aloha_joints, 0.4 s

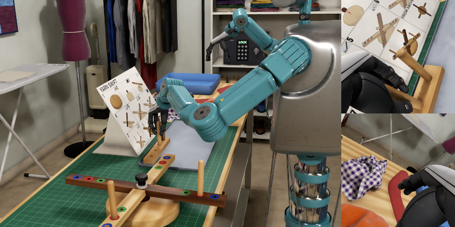R joints 57 50 -22 116 47 -107 42, 505 -335 276, 0 0 -100, 98 -20 0, 96, tips 15 -12 123, 21 106 124, 4 106 125. L joints 49 38 -48 100 42 -69 24, 548 180 79, 0 0 -100, -93 38 0, 12, tips 15 -33 125, 24 -60 126, 6 -59 125. Torso joints 321. Base. Camera -201 1489 624, 45 -84 -30, -89 -46 -3
[0.862, 0.667, -0.839, 1.753, 0.727, -1.197, 0.414, 0.12, 0.015, -0.033, 0.125, 0.024, -0.060, 0.126, 0.006, -0.059, 0.125, 0.993, 0.876, -0.381, 2.023, 0.827, -1.862, 0.739, 1.00, 0.015, -0.012, 0.123, 0.021, 0.106, 0.124, 0.004, 0.106, 0.125, 0.321, 0.000, 0.000, 0.000]

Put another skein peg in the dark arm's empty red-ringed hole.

[0.874, 0.669, -0.834, 1.765, 0.737, -1.216, 0.417, 0.00, 0.017, -0.051, 0.118, 0.022, -0.048, 0.122, 0.005, -0.050, 0.121, 0.993, 0.876, -0.381, 2.024, 0.827, -1.862, 0.739, 1.00, 0.015, -0.012, 0.123, 0.021, 0.106, 0.124, 0.004, 0.106, 0.125, 0.321, 0.000, 0.000, 0.000]
